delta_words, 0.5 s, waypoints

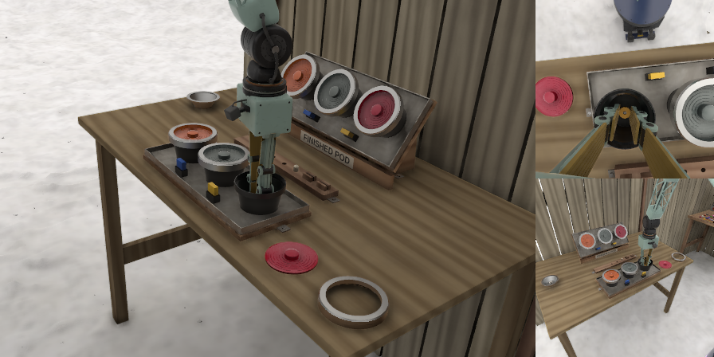R 12 630 1143, 0 100 0, -38 0 93, 25. Base. Camera 679, 2 46 89, 100 -5 0

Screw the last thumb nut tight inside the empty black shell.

R right 0 cw 47 close 5 B500500500
